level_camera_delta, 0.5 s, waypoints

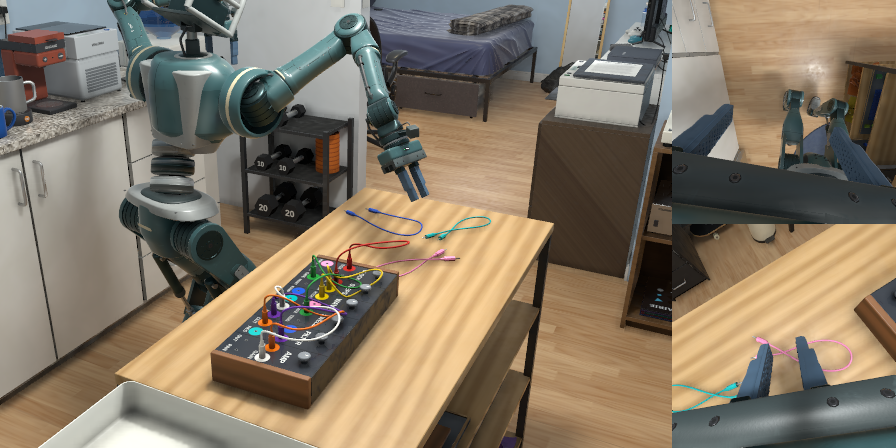R 198 640 1613, 41 82 -41, -72 1 -70, 28. L -365 480 2389, 0 100 0, 74 0 -67, 110. Base. Camera 1621, 0 41 91, 100 -1 0

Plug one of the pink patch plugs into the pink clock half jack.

R502527500534559520500 L500500500
